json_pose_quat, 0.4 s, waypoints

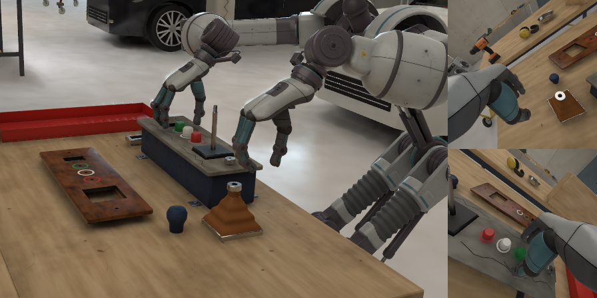R 692 75 132, 1 -1 -100, 98 19 1, 76, tips 21 10 153, 30 106 155, 6 106 154. L 655 597 197, 1 0 -100, -98 -19 -1, 43, tips 22 -27 153, 30 -90 154, 6 -90 155. Base. Camera 1107 1713 606, -30 -90 -31, -95 30 6
{"right": {"position": [0.692, 0.075, 0.132], "rotation": [0.007, 0.637, 0.771, -0.002], "gripper": 0.076, "thumb": [0.021, 0.010, 0.153], "index": [0.030, 0.106, 0.155], "middle": [0.006, 0.106, 0.154]}, "left": {"position": [0.655, 0.597, 0.197], "rotation": [0.004, -0.770, 0.638, -0.001], "gripper": 0.043, "thumb": [0.022, -0.027, 0.153], "index": [0.030, -0.090, 0.154], "middle": [0.006, -0.090, 0.155]}, "base": [0.000, 0.000, 0.000]}

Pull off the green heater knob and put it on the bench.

{"right": {"position": [0.692, 0.074, 0.121], "rotation": [0.002, 0.636, 0.771, 0.001], "index": [0.030, 0.107, 0.155]}, "left": {"position": [0.655, 0.596, 0.198], "rotation": [0.003, -0.772, 0.635, 0.000], "gripper": 0.042, "middle": [0.005, -0.089, 0.154]}}
